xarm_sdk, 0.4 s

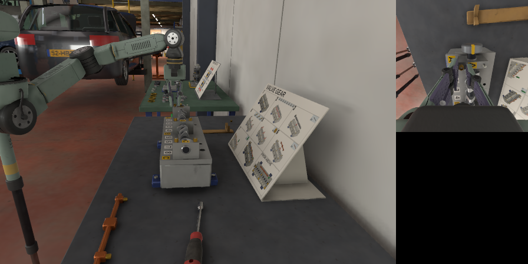R 722 271 181, 0 0 -100, 100 -3 0, 16. Base. Camera 729 -797 418, 8 94 -33, 100 -8 2
arm.set_servo_cartesian([722.0, 270.9, 180.9, 180.0, -0.3, 88.0])
arm.set_gripper_position(115)
base.move(0.0, 0.0, 0.0)

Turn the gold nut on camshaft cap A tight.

arm.set_servo_cartesian([721.1, 272.1, 181.1, 179.8, -0.1, 142.2])
base.move(0.1, -0.1, 0.0)
